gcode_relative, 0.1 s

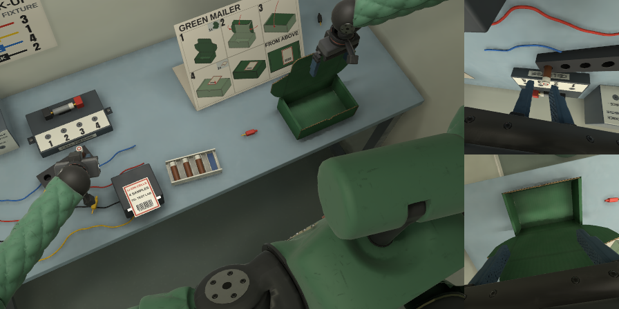R 600 -394 1086, 0 0 -100, 0 100 0, 110. L 713 363 964, 64 -22 -74, 32 95 -1, 26. Base. Camera -20 366 2319, 36 -26 -90, -49 -87 6

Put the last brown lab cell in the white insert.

T1 G91 G1 X0.3 Y0.0 Z-0.2
T2 G91 G1 X4.7 Y2.3 Z-5.3 A-0.5 B-1.6 C-0.4 S26.3
